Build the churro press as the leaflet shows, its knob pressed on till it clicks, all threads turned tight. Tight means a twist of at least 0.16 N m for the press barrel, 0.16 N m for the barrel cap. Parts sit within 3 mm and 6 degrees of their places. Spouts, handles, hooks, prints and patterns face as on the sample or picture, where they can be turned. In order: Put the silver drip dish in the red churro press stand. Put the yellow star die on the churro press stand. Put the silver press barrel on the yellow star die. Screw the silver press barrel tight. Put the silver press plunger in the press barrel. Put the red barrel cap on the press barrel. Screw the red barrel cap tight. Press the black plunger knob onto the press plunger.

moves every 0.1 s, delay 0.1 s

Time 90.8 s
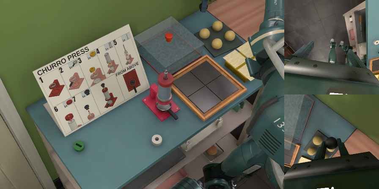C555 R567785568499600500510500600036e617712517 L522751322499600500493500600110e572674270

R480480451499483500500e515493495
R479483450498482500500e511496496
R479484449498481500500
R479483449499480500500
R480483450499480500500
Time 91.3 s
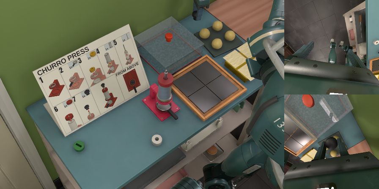C555 R556773542499600500476500597036e625708514 L522751322499600500493500600110e572674270

R480483450499481500500e494502502
R480484450499481500500e489505504
R480483451499480500500
R480483452499480500500
R480483452499481499500
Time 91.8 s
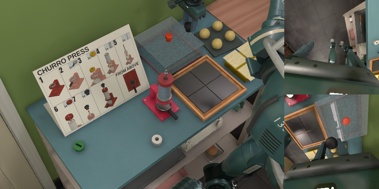C555 R545763515499600500442499582036e622708515 L522751322499600500493500600110e572674270

R480482451499481499500
R480482451499481500500e466507506
R480482450499482500500e460509505
R480482451500483500500e454509503
R479482451500484500500
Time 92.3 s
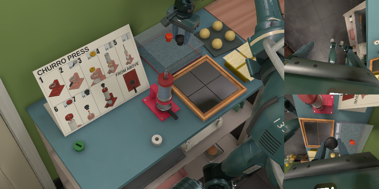C555 R534753488500600500417500556036e604711519 L522751322499600500493500600110e572674270

R479483451499484500500
R480483451499485500500
R481484452499487500500e446500486 Le500500500
R484490459500490500500
R487497469500492501500
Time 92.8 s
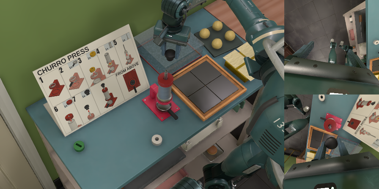C555 R524744462500600500405500531036e575713515 L522751322499600500493500600110e572674270

R493502483
R498501494
hold
hold
R500509501500499500500
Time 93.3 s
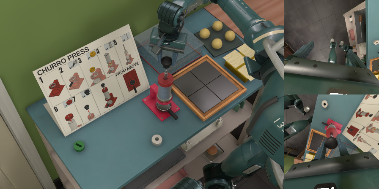C555 R521744455499600500404499526036e565713512 L522751322499600500493500600110e572674270

R500518501
R500519501500499500500
R500516500
R500512500
R501509500
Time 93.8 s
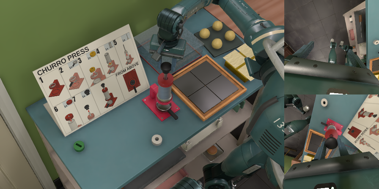C555 R521752455500600500403500525036e567715513 L522751322499600500493500600110e572674270

R500505500
hold
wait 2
R500507500
R500511500
R500514500
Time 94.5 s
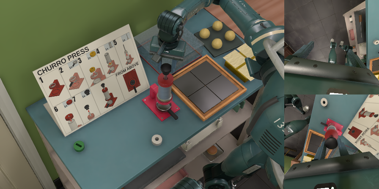C555 R521753456499600500403499525036e568715513 L522751322499600500493500600110e572674270

R500517500
R500519500
R500520499
R500522499
hold
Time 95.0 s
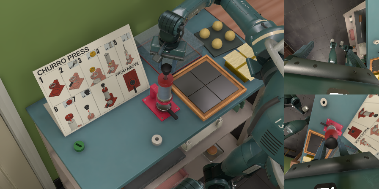C555 R521754456498600500403498525036e568715513 L523751322499600500493500600110e572674270

R499523500
hold
hold
R500518499
R500513499
R500508500
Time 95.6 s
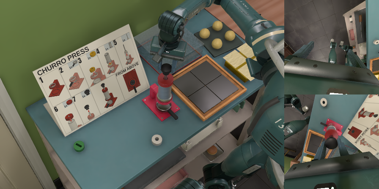C555 R521754456498600500403498525036e568716513 L522751322499600500493500600110e572674270

R500504500
R500503499
hold
hold
hold
R500503500500500500518
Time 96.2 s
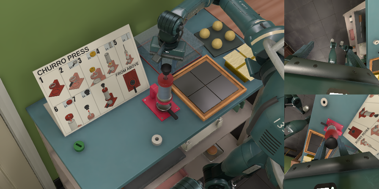C555 R521754456499600500403499525036e568716513 L522751322499600500493500600110e573674270

hold
hold
hold
hold
hold
R500488501
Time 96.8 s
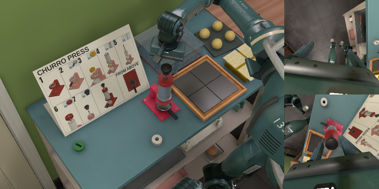C555 R521754456499600500403499525054e568716513 L522751322499600500493500600110e573674270

R500477505
R502472518
R505473532500499499500
R508478540
R508484541
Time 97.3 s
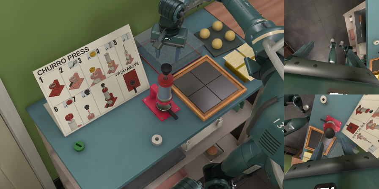C555 R522743463500600500403500524054e572713514 L522751322499600500493500600110e572674270

R506488536
R505491528
R503495516
hold
hold
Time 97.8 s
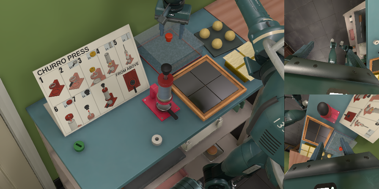C555 R526737480500600499403500524054e584712518 L522751322499600500493500600110e572674270

hold
R500501500
hold
hold
hold
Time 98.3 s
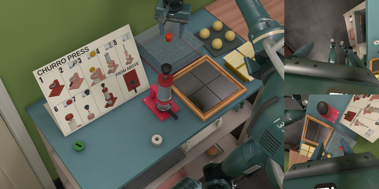C555 R526737480500600500403500524054e584712518 L522751322499600500493500600110e572674270

hold
hold
hold
hold
hold
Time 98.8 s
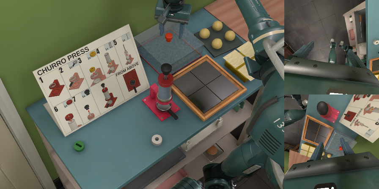C555 R526737480500600500403500524054e584712518 L522751322499600500493500600110e572674270

done
